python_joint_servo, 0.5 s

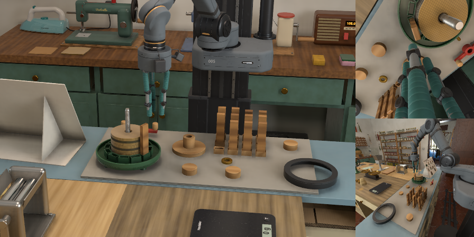R joints 8 15 30 98 -16 60 -32, 566 -172 192, 1 0 -100, -12 -99 0, 29. Torso joints 855. Camera 2239 97 894, -91 -11 -40, -12 99 1
arm.servo_j([0.137, 0.269, 0.523, 1.711, -0.283, 1.049, -0.567])
arm.gripper.move(0.029)
torso.move(0.855)

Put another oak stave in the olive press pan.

arm.servo_j([-0.023, 0.384, 0.339, 2.014, -0.246, 0.917, -0.125])
arm.gripper.move(0.032)
